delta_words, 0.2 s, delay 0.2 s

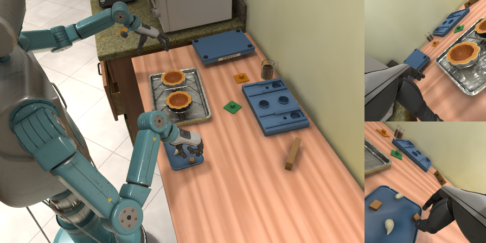R -51 923 717, 0 100 0, 100 0 8, 17, tips 15 25 124, 15 69 125, 6 44 74. L -205 868 1263, 0 100 0, -98 0 -18, 96, tips 15 17 120, 21 -107 124, 4 -111 123. Base. Camera 969, -6 72 69, 100 9 0

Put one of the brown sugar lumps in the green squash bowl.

R down 25 cw 1 close 1t500501500i500499500m500500500 L right 0t501500500i499497497m500500500 B500500500
